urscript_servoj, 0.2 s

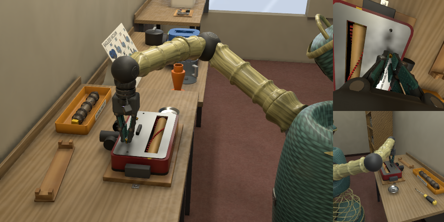R joints 117 42 80 106 112 93 -25, 684 -131 58, -1 0 -100, 100 -3 -1, 10. Torso joints 403. Camera 432 1051 744, 9 -89 -44, -99 -11 2
servoj([2.0499, 0.7314, 1.4044, 1.8493, 1.9613, 1.6265, -0.4429])
rq_move(233)
set_torso([0.403])

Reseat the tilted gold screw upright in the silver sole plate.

servoj([2.0476, 0.7315, 1.4026, 1.8522, 1.9588, 1.6229, -0.4413])
rq_move(235)
